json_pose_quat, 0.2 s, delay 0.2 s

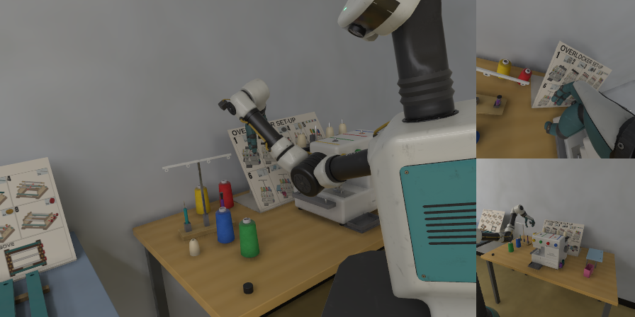R 560 -553 1005, 0 -1 -100, 46 -89 1, 45, tips 15 17 124, 24 77 126, 7 77 125, -10 40 66, -21 40 59. Base. Camera 66 541 1277, 44 -86 -25, -90 -43 -10
{"arm": {"position": [0.560, -0.553, 1.005], "rotation": [0.007, 0.971, 0.237, 0.000], "gripper": 0.045, "thumb": [0.015, 0.017, 0.124], "index": [0.024, 0.077, 0.126], "middle": [0.007, 0.077, 0.125], "ring": [-0.010, 0.040, 0.066], "little": [-0.021, 0.040, 0.059]}, "base": [0.000, 0.000, 0.000]}

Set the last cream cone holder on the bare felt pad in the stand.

{"arm": {"position": [0.609, -0.469, 0.954], "rotation": [0.003, 0.960, 0.278, 0.000], "ring": [-0.010, 0.041, 0.066]}}
